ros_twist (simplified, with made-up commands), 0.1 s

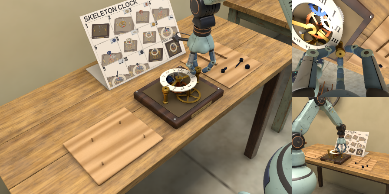R 402 -232 103, 0 0 -100, -25 -97 0, 31, tips 0 -23 146, 20 11 147, -20 12 147. Base. Camera 60 620 758, 42 -62 -66, -84 -54 -3

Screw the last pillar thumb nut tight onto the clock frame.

twist: {linear: {x: 0.000, y: 0.000, z: 0.000}, angular: {x: 0.02, y: -0.03, z: 2.19}}
gripper: {position: 0.031}
thumb: {thumb_x: 0.000, thumb_y: 0.000, thumb_z: 0.000}
index: {index_x: -0.001, index_y: 0.012, index_z: 0.000}
middle: {middle_x: 0.000, middle_y: 0.000, middle_z: 0.000}
cmd_vel: {linear: {x: 0.000, y: 0.000}, angular: {z: 0.00}}
